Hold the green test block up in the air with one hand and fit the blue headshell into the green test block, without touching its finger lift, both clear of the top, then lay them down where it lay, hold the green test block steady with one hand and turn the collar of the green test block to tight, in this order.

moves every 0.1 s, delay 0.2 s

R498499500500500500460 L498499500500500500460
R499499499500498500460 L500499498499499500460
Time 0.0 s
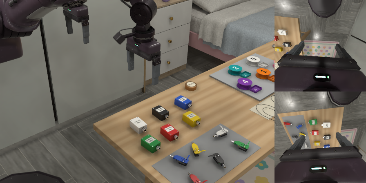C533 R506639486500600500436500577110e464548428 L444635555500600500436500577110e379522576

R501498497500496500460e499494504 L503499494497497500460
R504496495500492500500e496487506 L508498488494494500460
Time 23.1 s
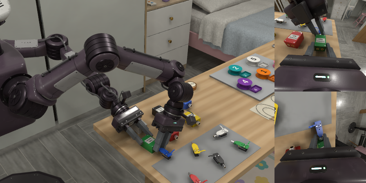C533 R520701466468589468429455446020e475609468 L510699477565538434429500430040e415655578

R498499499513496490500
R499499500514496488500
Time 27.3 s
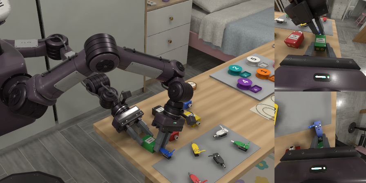C533 R520701466468589468429455446015e475608467 L511699477565538434429500430040e415655578

R498499500500501500505
hold
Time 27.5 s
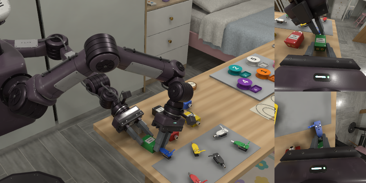C533 R520701466468589468429455446015e475609468 L511699477565538434429500430040e415655578

L499500498
hold
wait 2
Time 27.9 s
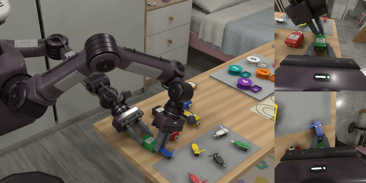C533 R520701466467589468429454446015e475609468 L511699477565538434429500430040e415655578

hold
R498499500501500499500
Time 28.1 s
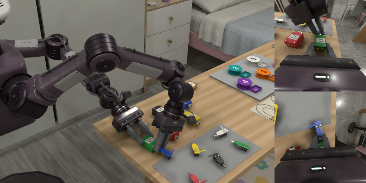C533 R520701466468589468429455446020e475609468 L510699477565538434429500430040e415655578

R498499500504499497500
R498499500508498494500
